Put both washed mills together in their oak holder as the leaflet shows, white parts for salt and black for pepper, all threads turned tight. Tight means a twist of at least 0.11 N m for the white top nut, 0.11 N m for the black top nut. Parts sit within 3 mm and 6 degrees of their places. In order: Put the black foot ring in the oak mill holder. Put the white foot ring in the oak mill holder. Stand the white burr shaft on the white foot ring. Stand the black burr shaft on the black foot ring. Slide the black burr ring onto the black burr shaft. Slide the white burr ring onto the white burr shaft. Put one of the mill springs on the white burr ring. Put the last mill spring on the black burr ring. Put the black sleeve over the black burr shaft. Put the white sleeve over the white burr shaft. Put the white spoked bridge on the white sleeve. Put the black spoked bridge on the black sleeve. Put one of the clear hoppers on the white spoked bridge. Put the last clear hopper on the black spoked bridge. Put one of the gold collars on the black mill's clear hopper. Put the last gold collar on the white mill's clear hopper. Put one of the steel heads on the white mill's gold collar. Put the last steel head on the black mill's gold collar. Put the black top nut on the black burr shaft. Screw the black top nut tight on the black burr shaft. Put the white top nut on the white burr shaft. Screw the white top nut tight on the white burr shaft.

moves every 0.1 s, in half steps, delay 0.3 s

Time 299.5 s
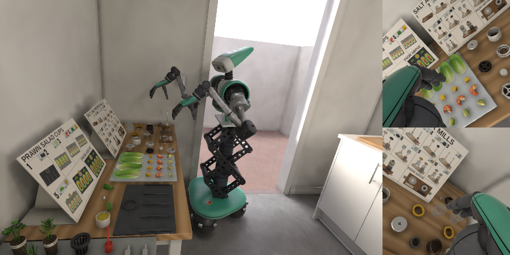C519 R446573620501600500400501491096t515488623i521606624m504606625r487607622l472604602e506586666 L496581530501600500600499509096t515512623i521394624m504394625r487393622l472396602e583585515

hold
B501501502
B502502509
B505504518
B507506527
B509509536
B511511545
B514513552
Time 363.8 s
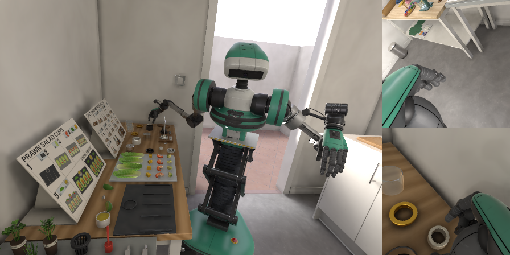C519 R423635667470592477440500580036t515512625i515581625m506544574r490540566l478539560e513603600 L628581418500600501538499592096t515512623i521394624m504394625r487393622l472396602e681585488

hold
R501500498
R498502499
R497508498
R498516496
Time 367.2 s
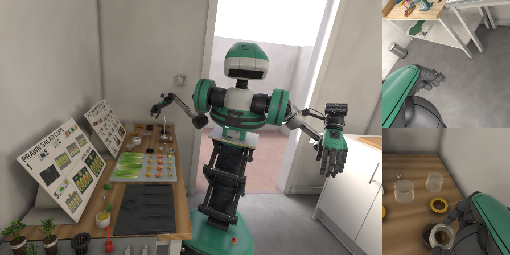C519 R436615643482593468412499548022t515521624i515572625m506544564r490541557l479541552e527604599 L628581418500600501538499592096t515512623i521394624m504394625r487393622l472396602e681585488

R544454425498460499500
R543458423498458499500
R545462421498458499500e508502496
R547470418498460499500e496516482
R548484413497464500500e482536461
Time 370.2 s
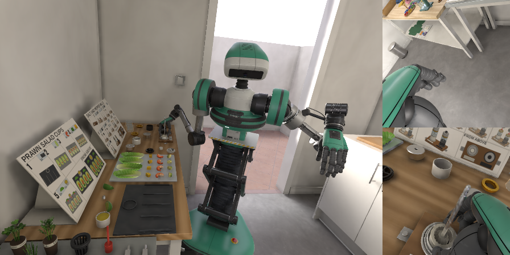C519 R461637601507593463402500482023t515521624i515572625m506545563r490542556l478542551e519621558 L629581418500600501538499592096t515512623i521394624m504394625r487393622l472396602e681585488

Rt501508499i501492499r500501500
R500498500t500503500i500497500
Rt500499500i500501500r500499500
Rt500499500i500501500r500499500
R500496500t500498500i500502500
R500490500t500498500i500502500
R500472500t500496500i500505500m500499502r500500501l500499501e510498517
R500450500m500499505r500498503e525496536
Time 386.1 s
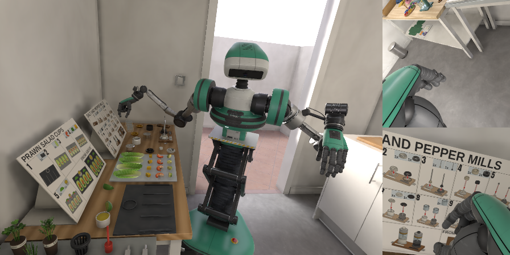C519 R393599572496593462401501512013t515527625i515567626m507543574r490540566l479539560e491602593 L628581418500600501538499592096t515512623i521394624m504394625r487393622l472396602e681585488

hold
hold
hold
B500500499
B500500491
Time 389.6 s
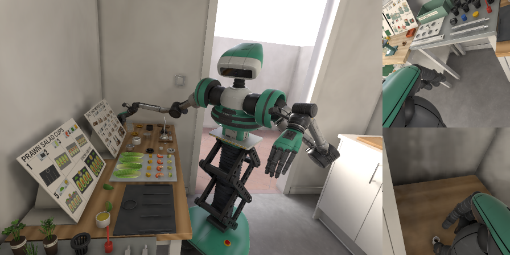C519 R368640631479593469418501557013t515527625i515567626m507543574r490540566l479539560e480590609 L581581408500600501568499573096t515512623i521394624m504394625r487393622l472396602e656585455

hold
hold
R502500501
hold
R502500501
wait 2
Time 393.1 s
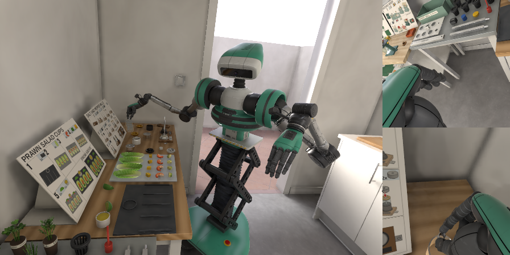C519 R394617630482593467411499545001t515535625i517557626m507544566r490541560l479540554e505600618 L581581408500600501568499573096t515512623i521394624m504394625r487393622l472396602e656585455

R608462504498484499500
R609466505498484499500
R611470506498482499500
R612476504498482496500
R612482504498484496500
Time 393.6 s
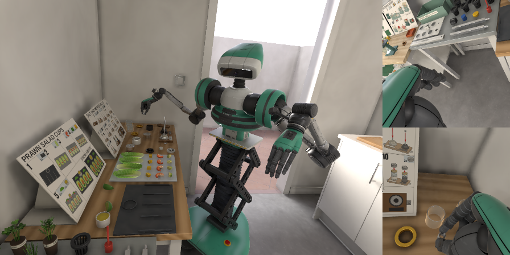C519 R422606631487593465405499532001t515535625i517557626m507544566r490541560l479540554e524604620 L581581408500600501568499573096t515512623i521394624m504394625r487393622l472396602e656585455

R609488505498486499500
R595502504498488499500
R568516503t502508498i500492498r500501499
R537520501
R514512501
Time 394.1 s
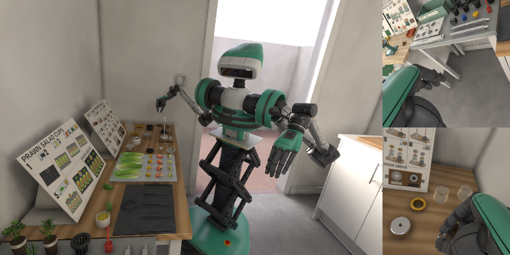C519 R452600633492593464402499519001t515535625i517557626m507544566r490541560l479540554e542605615 L581581408500600501568499573096t515512623i521394624m504394625r487393622l472396602e656585455

hold
R500500500
hold
R499500494
R495500486
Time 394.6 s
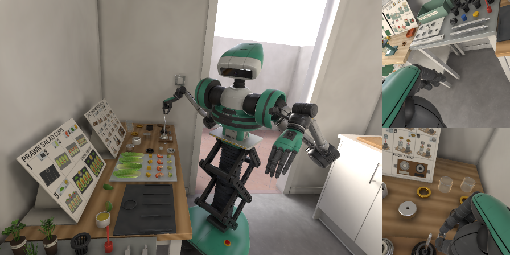C519 R459603633494593463402500517001t515535625i516557627m507544566r490542559l479540554e545606613 L581581408500600501568499573096t515512623i521394624m504394625r487393622l472396602e656585455

R494502481
R494504481
R496506485
R499508494
R500512500
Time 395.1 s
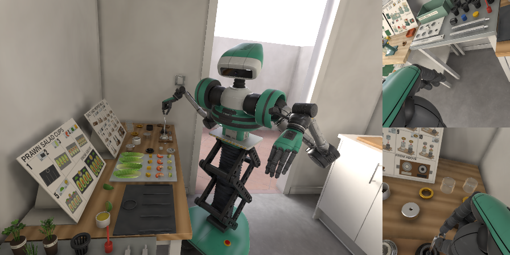C519 R458604629494593463401500517001t515535625i516557627m507544566r490542559l479540554e545607612 L581581408500600501568499573096t515512623i521394624m504394625r487393622l472396602e656585455

R500516500
R500530500
R500550500
R500568500
R500578500e507520458
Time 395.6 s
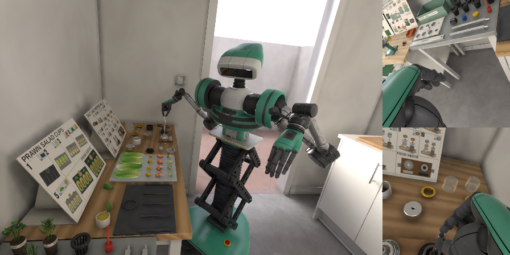C519 R458607629494593463401500517001t515535625i516557627m507544566r490542559l479540554e546608610 L581581408500600501568499573096t515512623i521394624m504394625r487393622l472396602e656585455

R499580502e489530444
R498574499e474534438
R500560500500500500500e473528447
R500540500e479518464
R500522500e489508482
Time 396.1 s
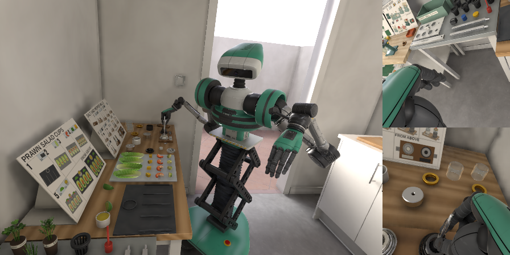C519 R458628629494593463401500517001t515535625i516557627m507544566r490542559l479540554e546615597 L581581408500600501568499573096t515512623i521394624m504394625r487393622l472396602e656585455

Re496502492
hold
hold
hold
R500500500t501504499i501496499e494504495
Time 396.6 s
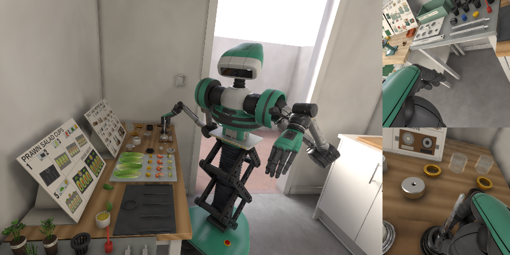C519 R458634629493593463401500517001t516535625i516557627m507544566r490542559l479540554e543617591 L582581408500600501568499573096t515512623i521394624m504394625r487393622l472396602e656585455

Rt499500500i500501500e487506490
R500498500t500499500
Rt500498500i500502500e486506489
R500496500t500498500e481506488
R499492502t500497500i499503500e480506490
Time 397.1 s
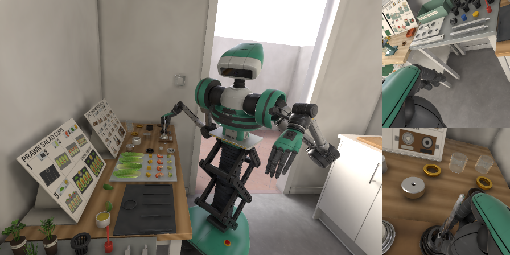C519 R458634629494593463401500517002t515534625i516558627m507544566r490542559l479540554e542618590 L581581408500600501568499573096t515512623i521394624m504394625r487393622l472396602e656585455

R500484510t500493499i499508499m500500502r500500502l500500502e477504500
R496478519t500489499i499512499r500499505e484498521
R476476542t500485499i500515499m500500502
R453480559t500483500i500516500m500500502r500499504l500500502
R426490562t500482500i500517500m499500506
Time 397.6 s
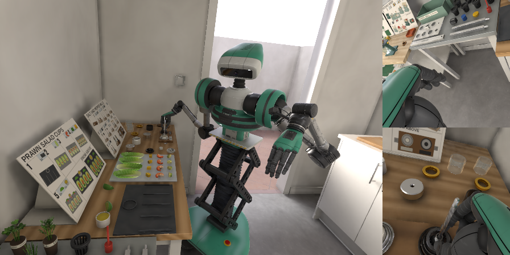C519 R458631630493593463401500517010t515528625i515563626m507544567r490542560l479540555e537619588 L581581408500600501568499573096t515512623i521394624m504394625r487393622l472396602e656585455

R408500556t500488500r500500502l500500502
R399510544t500494500m500500504
R403520535t500499500l500500501
R425526523i500501500
R449526514l501499502
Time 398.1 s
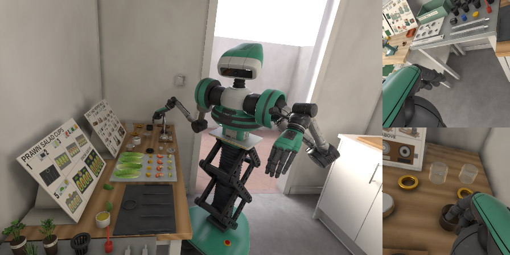C519 R438629645494592462401501516046t515505624i515587626m506544574r490541565l478540558e521613607 L581581408500600501568499573096t515512623i521394624m504394625r487393622l472396602e656585455

R475518506
Rl500499501
hold
R500498500502500501500
R500502500
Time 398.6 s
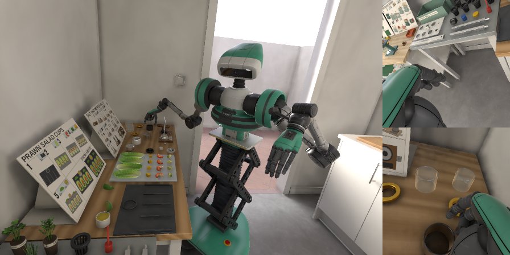C519 R426634649494592462401501517046t515505624i515588626m506544574r490541566l479539560e512609610 L581581408500600501568499573096t515512623i521394624m504394625r487393622l472396602e656585455

R497510498
R496518495l501500500
R498524496
R500524500
R500516500
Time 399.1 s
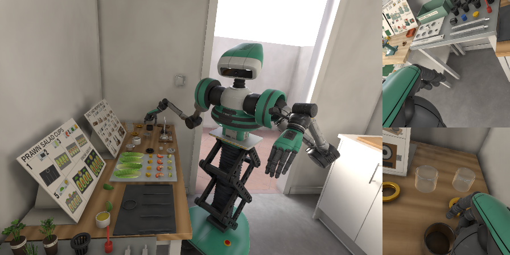C519 R425636648494593463401500517046t515505624i515588626m506544574r490541566l478539560e513610609 L581581408500600501568499573096t515512623i521394624m504394625r487393622l472396602e656585455

hold
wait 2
Rt500505500i500496500
Rt500511500i500490500
Ri500490500
Rt500503500i500498500
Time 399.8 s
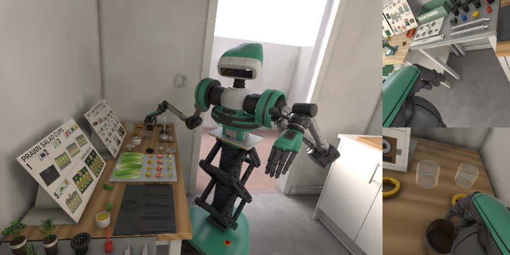C519 R425640648494593463401500517046t515505624i515588626m506544574r490541566l479539560e513610609 L581581408500600501568499573096t515512623i521394624m504394625r487393622l472396602e656585455

Rt500506499i501494499m500500497r500500498l500500498
Rt500509499i501491499r500500497l500500497
R500488500m500500497l501500497
R501466498t501511499i501490499m500500497r499500497l501500497
R508440496m500500497r499500497
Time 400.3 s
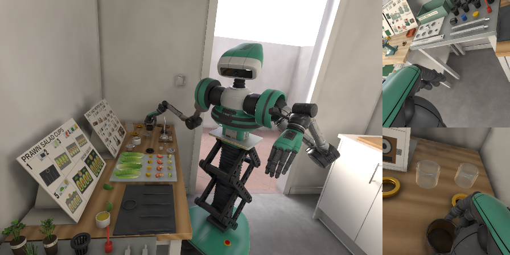C519 R425640648494593463401500517034t515514624i515580625m506544573r490541565l479539559e513610608 L581581408500600501568499573096t515512623i521394624m504394625r487393622l472396602e656585455

R517418490m500500497l500500498
R530406483m500500497r500500497l500500498e506498505
R541404476e510500500
R550410470m500500497r500501497l500501498e514502501
R558416466e522502504
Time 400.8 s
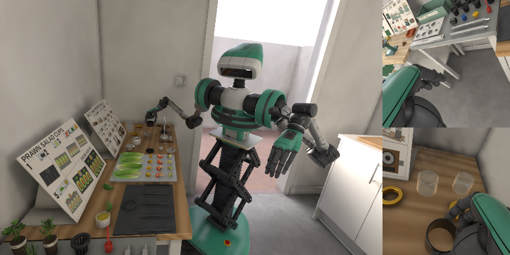C519 R428625647493593463401500517033t515514624i516580625m506544568r490540561l479539555e514610610 L581581408500600501568499573096t515512623i521394624m504394625r487393622l472396602e656585455

R565424461m500500497r500501498l500501498e531502506
R571430459
R573442457
R573460457t502511499i500490499m500501499r500501499l500501499
R558490463
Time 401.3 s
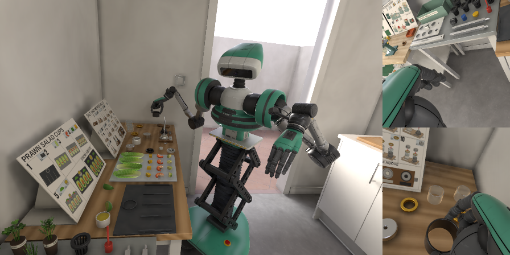C519 R443603638493593464402499517033t515514624i516580625m507544564r490541557l478540552e521611610 L581581408500600501568499573096t515512623i521394624m504394625r487393622l472396602e656585455

R535524477
R517556490
R504582498
R500598500
R500602500
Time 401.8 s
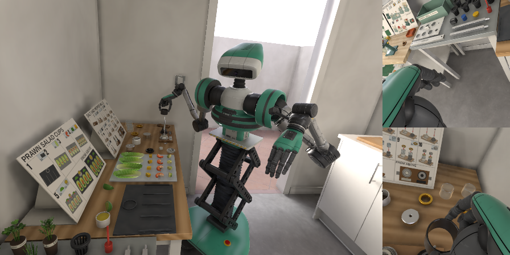C519 R457600629493593464401499517033t516514624i515580625m507545563r490542556l478541551e529615603 L582581408500600501568499573096t515512623i521394624m504394625r487393622l472396602e656585455

R501590498
R500568500
R500540500
R500516500t499510499r499501500
R500502500
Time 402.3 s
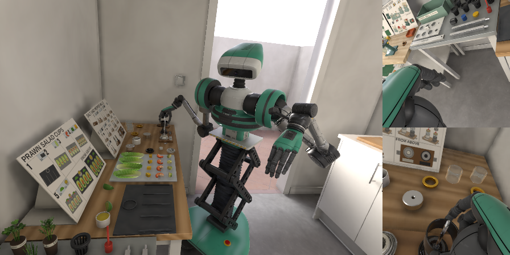C519 R457625629494593463401500517033t516515624i515580625m507545563r490542556l478541551e537618591 L581581408500600501568499573096t515512623i521394624m504394625r487393622l472396602e656585455

hold
hold
R500510497e490506483
R499518492e486508475
R499520494e488508476
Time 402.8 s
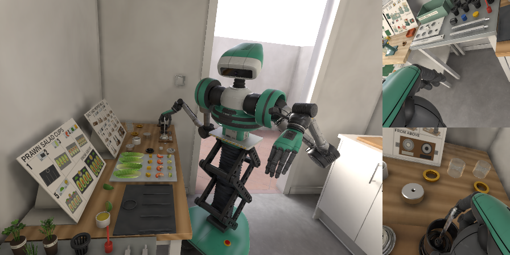C519 R457628629494593463401500517033t515515624i515580625m507545563r489543556l478541551e537619590 L581581408500600501568499573096t515512623i521394624m504394625r487393622l472396602e656585455

R500516497e487506480
R500514500e486504482
R500512500e488504486
Re492502491
hold
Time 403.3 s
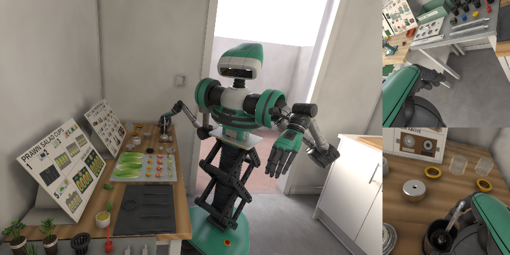C519 R457632628494593463401500517033t515515624i515580625m507545563r489543556l478541551e534620584 L581581408500600501568499573096t515512623i521394624m504394625r487393622l472396602e656585455

hold
hold
Rt501505500i501495500e494502495
Rt500501500i500500501e486502492
Rt500499500i500501500e483502490
R498500499t500498500i500501500
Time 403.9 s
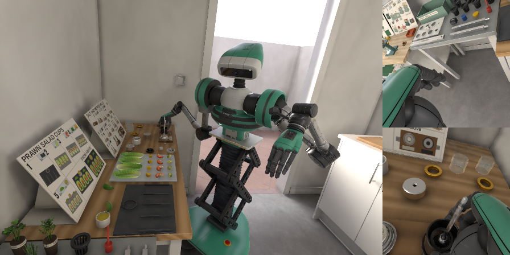C519 R457633628494593463401500517033t515514624i515580625m507545563r489543556l478541551e532621583 L582581408500600501568499573096t515512623i521394624m504394625r487393622l472396602e656585455

R500496500t500498500i500502499e489502494
R500490500t500498500i500503500e494500501
R499470502t500493500i500507500m500499504r500498503l500499503e504498518
R499448502m500499506r501497504
R502430501m500500507r500498506l501498506
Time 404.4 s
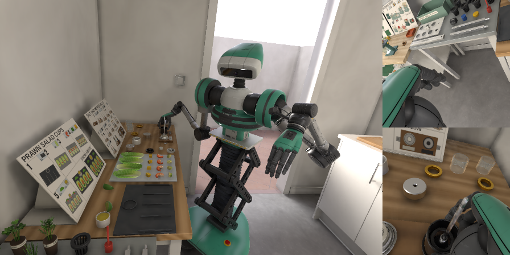C519 R457633628494593463401500517037t515512624i515582625m507545563r489543556l478541551e529621582 L581581408500600501568499573096t515512623i521394624m504394625r487393622l472396602e656585455

R502420501m500500506l501499504e490490543
R501428506m500500505r500500503l501500502e505486554
R497444508500502500500m500500504r500500502l500500502e513484555
R481460496500504500500r500500502e518484546
R464470475500508500500r500500502l500499502e508490526
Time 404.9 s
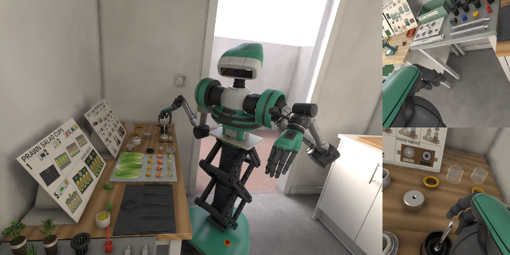C519 R457619628494593463401500517046t515505624i515588625m507544570r490540562l478539556e528620589 L581581408500600501568499573096t515512623i521394624m504394625r487393622l472396602e656585455

R448490446499514502500r500500502l501500502e494504491
R437512425499518502500e489514459
R433526412500522500500
R435532411500522500500
R438536413499522502500
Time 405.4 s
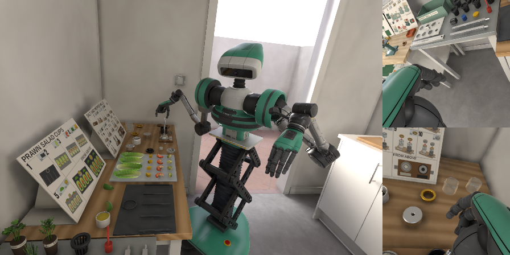C519 R449610621491593464403500525047t515505624i515588625m506544574r490540565l479539559e529618594 L582581408500600501568499573096t515512623i521394624m504394625r487393622l472396602e656585455

R438538413499522502500
R441542413500522500500e506506469
R441546413500522500500e512500504
R444550418502520501500e506496525
R448550423500518503500e494496531
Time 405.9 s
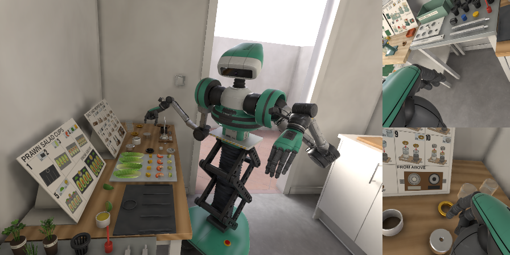C519 R431619597484593466410501544047t515505624i515588625m506544574r490540566l479539560e528621581 L581581408500600501568499573096t515512623i521394624m504394625r487393622l472396602e656585455

R460546440499512502500e490496530
R473536460e491494526
R487520480e495496516
hold
hold
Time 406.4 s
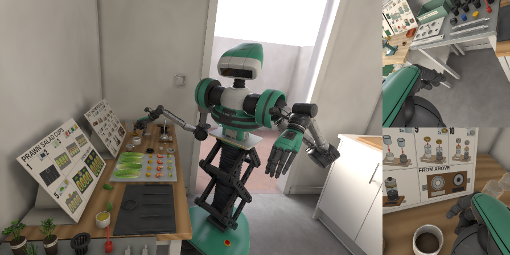C519 R418632578479593469418500557047t515505624i515588625m506544574r490540566l479539560e527620588 L581581408500600501568499573096t515512623i521394624m504394625r487393622l472396602e656585455

hold
R498512499e504494515
R497524498e504492531
R498528499e506492529
R500526500e506494522
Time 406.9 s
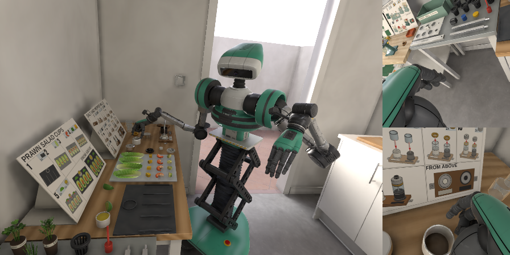C519 R417634577478593469418500557047t515505624i515588625m506544574r490540566l479539560e527620588 L581581408500600501568499573096t515512623i521394624m504394625r487393622l472396602e656585455

R501514498e504496511
Re502498504
R502500501
hold
Rt500502500i500498500
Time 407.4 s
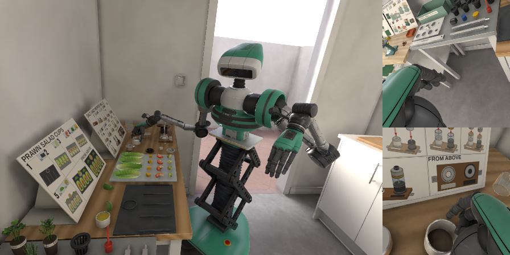C519 R417640576479593469418500557047t515505624i515588625m506544574r490540566l479539560e528618594 L581581408500600501568499573096t515512623i521394624m504394625r487393622l472396602e656585455

Rt500508500i500492500
Rt500511500i500489500
Rt500502500i500498500
Rt501506500i501494500m500500498r500500498l500500498
Rt500509499i501491499m500500497r500500497
R499498502t501510499m500500497l501500497
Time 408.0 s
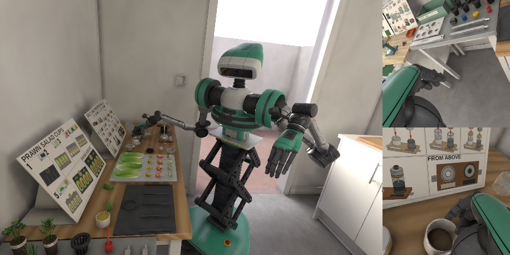C519 R417640576479593469418500557036t515512625i515581626m506544574r490540566l479539560e528618594 L581581408500600501568499573096t515512623i521394624m504394625r487393622l472396602e656585455

R502488504t501511499i501490499m500500497r500500497e497494520
R507476510i501489499m500500497r500500497l501501498e496484545
R517460528500492500500m500500497l500500498e506472565
R529448544500484500500m500500497r500500497l500500498e518466566
R539434552500472500500
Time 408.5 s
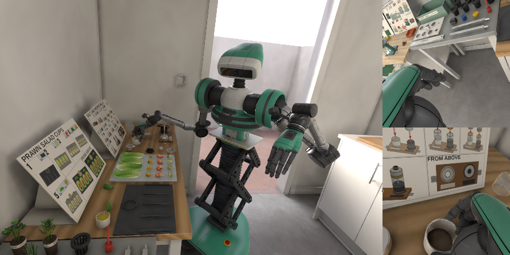C519 R417639577479593469418500557034t515513624i515580625m507544571r490540563l479539557e528618596 L581581408500600501568499573096t515512623i521394624m504394625r487393622l472396602e656585455

R546426552500464500500i501490499m500500497r500501497l500501498
R549422547500460500500
R555424544500460500500m500500497r500501498l500501498
R561426539500460500500
R568430533498460499500
